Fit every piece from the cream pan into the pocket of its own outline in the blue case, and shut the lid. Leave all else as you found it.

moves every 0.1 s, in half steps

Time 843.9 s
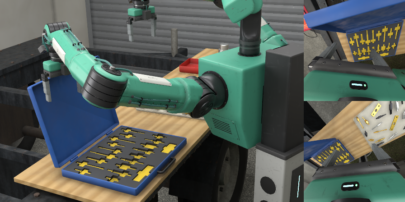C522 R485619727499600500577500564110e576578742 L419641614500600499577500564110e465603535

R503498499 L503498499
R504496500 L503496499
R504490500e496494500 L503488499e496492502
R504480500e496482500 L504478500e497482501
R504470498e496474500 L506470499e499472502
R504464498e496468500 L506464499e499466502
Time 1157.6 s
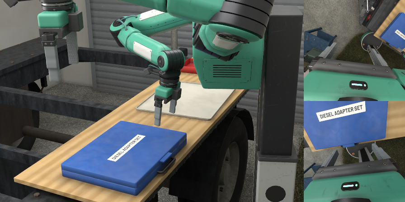C522 R504666620488599506546500589110e469605699 L450576479501600500514500599110e537540450

hold
hold
hold
hold
hold
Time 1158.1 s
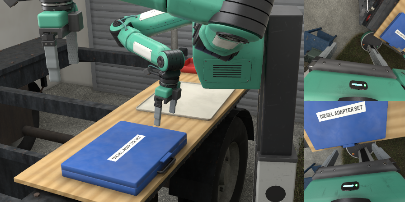C522 R504666620488599506546500589110e469605699 L450576479501600500514500599110e537540450

hold
hold
hold
hold
hold
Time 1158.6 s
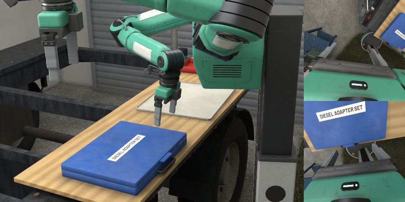C522 R504666620488599506546500589110e469605699 L450576479501600500514500599110e537540450

done
